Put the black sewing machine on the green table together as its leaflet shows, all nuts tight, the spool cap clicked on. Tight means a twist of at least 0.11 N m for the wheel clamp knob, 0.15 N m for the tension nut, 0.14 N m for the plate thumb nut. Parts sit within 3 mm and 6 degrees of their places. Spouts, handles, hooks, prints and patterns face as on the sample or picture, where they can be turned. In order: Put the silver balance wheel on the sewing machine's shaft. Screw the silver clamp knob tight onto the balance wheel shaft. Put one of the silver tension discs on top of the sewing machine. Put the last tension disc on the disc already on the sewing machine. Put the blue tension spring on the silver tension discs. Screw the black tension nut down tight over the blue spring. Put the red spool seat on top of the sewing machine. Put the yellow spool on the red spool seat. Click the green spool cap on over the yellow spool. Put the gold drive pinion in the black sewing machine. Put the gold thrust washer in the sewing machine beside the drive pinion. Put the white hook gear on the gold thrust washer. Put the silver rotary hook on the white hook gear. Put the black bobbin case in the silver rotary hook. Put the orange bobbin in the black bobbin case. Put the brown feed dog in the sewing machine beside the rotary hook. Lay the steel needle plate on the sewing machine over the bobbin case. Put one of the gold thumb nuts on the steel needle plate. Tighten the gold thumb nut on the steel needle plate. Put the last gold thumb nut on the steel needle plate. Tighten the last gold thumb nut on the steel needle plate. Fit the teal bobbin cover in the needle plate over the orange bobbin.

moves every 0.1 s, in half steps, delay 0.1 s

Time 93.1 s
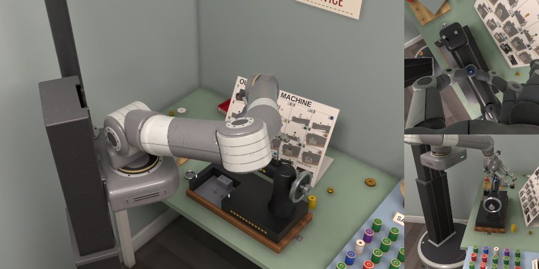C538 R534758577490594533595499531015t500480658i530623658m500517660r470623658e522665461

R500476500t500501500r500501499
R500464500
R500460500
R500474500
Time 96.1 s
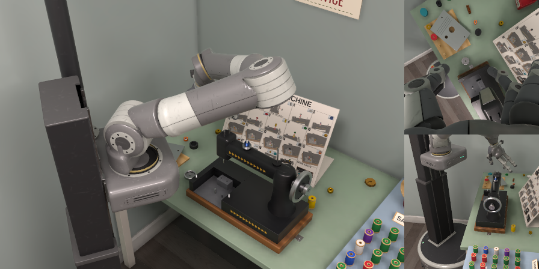C538 R492761614488594531595502531084t500438676i530625657m500546678r470624657e539656507

R432552556502502500500t500510500m500488500e510526617
R431552556t500510500m500495500e504532618
R432552556502502498500t500511500m500495500e498542617
R433554554502504498500t500512500
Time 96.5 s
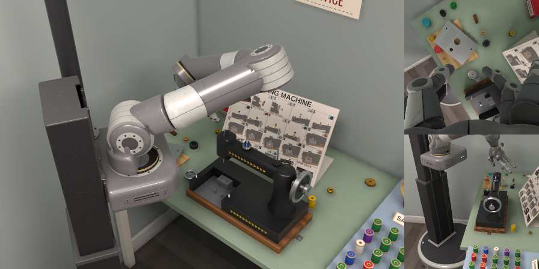C538 R477773627488594531596502530062t500450676i530625657m500535678r470624657e542663534

R433554554t500512500m500497500
R432552556t500512500
R432552556502502498500t500505499i500498502m500490498r500498502
R433552554502504498500t500502500i500499500m500499500r500501500
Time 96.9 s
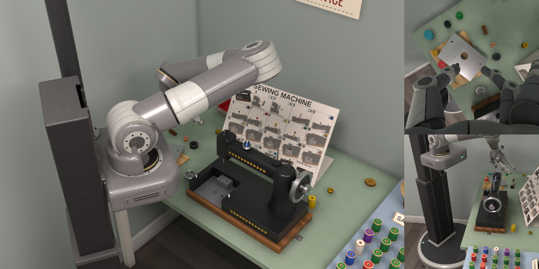C538 R462785639489594532596501528045t500463676i530625657m500531678r470624657e538673559

R431550554t500503500m500502500
R431550556502502500500i500501499
R433552554i500503497
R435550553502502500500i500503497
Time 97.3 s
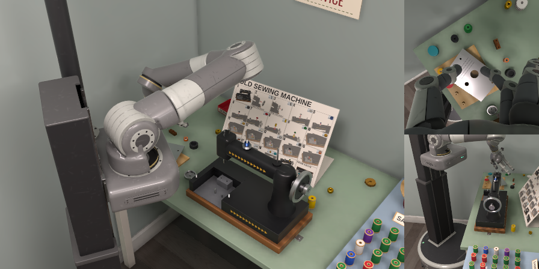C538 R446796652490594532597501526042t500466676i530621661m500531678r470624658e528684580

R438548549502502498500i500505496
R445542544i500503497
R453536539502502500500
R463530533i500505496
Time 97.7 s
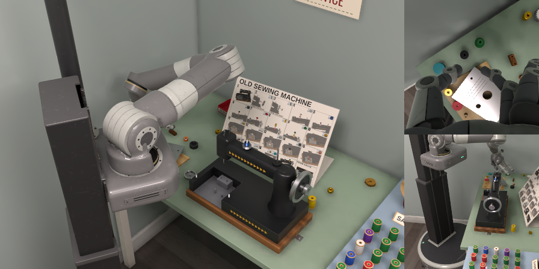C538 R433807662491594533597500525041t500467676i530620661m500531678r470624658e516695594

R470524526500502500500i500505496
R477516519
R484512512
R493506507
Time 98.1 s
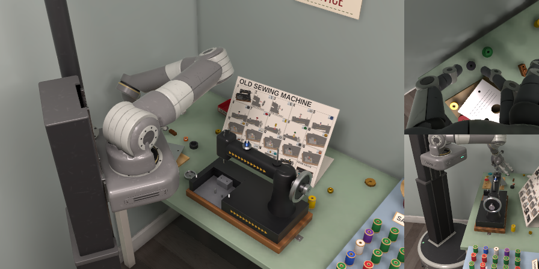C538 R426812668492594533597500524041t500467676i530624658m500531678r470624658e508700601

R498500502502500500500
hold
hold
hold
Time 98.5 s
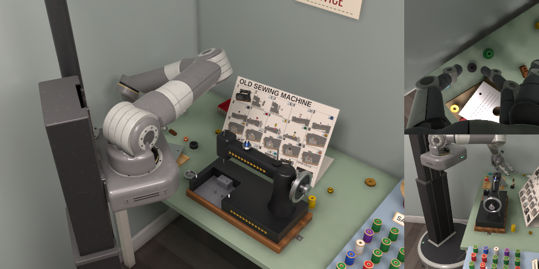C538 R426812668492594534597500523041t500467676i530624657m500531678r470624658e507701601

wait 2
R504514501
R504526501
R502530500
R500528500e498526500
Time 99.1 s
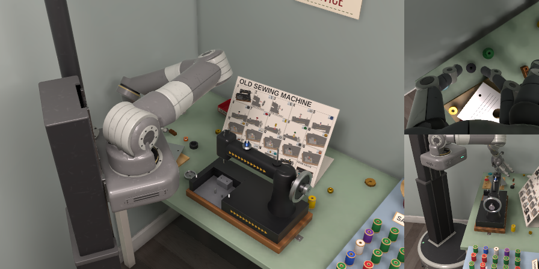C538 R426815668492594533597500524041t500467676i530625657m500531678r470624658e507703601

R500522500
R500516500
hold
hold
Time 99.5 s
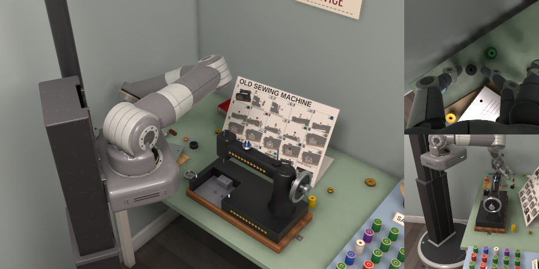C538 R426820669492594533597500524041t500467676i530625657m500531678r470624658e506707601

R502500500
hold
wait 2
Rt500505500m500495500r500501499
hold
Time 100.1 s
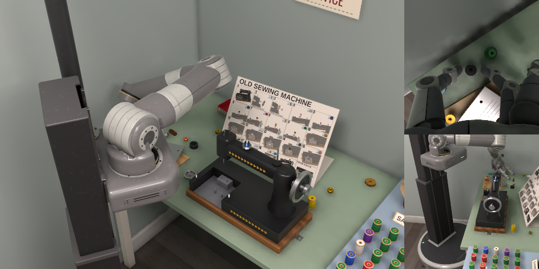C538 R426821669492594534597500524041t500467676i530625657m500531678r470624658e506708601

Rt500505500m500495500
Rt500505500m500495500
Rt500505500m500495500
Rt500505500m500495500
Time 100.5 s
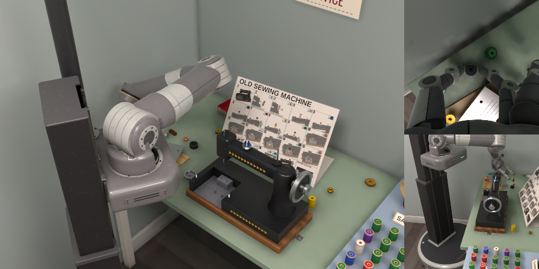C538 R426821669492594534597500524030t500472676i530625657m500525678r470623659e506708601

Rt500505500m500495500
Rt500502499m500497499
Rt500504498i500497502m500493497r500499500
Rt500507497i500493506m500489495r500495504
Ri500493506m500489496r500492506
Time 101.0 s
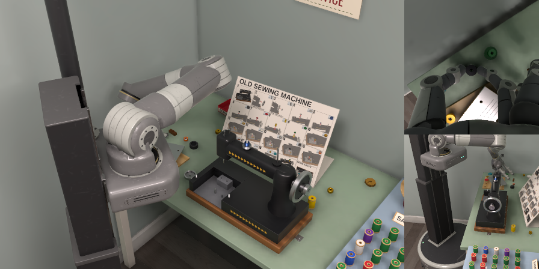C538 R426821669492594534597500524024t500475676i530622659m500522678r470620661e506708601

Rt500508498i500492506r500493505
Ri500492506r500496503
Ri500492506r500499500
Ri500492505r500501499
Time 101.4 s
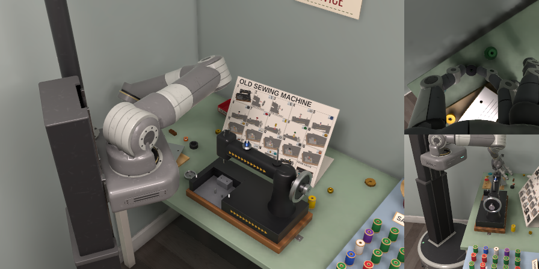C538 R426821669492594534597500524023t500475676i530613666m500521677r470608671e506708601

R500488498i500492505r500501499
R500470498i500493504
R509452493500494500500i500493504
R523442479500484500500
